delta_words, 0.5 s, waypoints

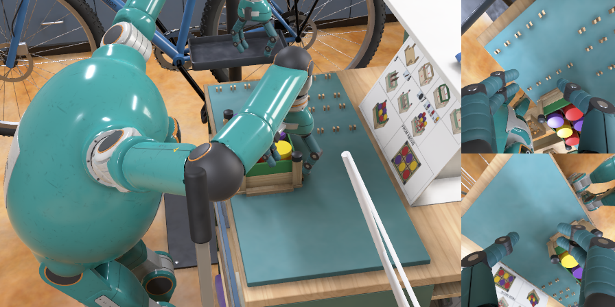R 91 860 1065, 0 100 1, -87 -1 50, 55, tips 0 -37 145, 12 36 146, -12 35 146. L 33 862 1555, 0 100 0, 87 0 -50, 55, tips 0 36 145, 12 -36 146, -12 -36 146. Base. Camera 1935, -2 62 79, 100 4 0

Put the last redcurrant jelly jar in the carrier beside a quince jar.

R right 12 down 1 near 24 tipaway 0 open 1t500500500i500500500m500500500 L right 0 open 1t500500500i500500500m500500500 B500500500
